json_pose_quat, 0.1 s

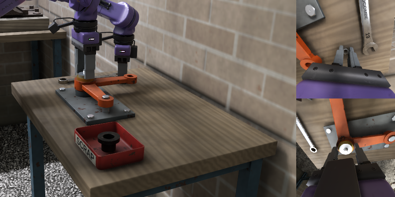R 457 -23 82, 0 0 -100, 7 -100 0, 55. L 616 73 13, 0 0 -100, 44 90 0, 18. Base. Camera 103 -1148 450, 42 84 -35, 90 -43 5
{"right": {"position": [0.457, -0.023, 0.082], "rotation": [0.000, -0.999, -0.035, 0.001], "gripper": 0.055}, "left": {"position": [0.616, 0.073, 0.013], "rotation": [0.001, -0.224, -0.975, 0.000], "gripper": 0.018}, "base": [0.000, 0.000, 0.000]}

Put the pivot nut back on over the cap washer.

{"right": {"position": [0.457, -0.023, 0.083], "gripper": 0.058}, "left": {"position": [0.616, 0.072, 0.013], "gripper": 0.000}}
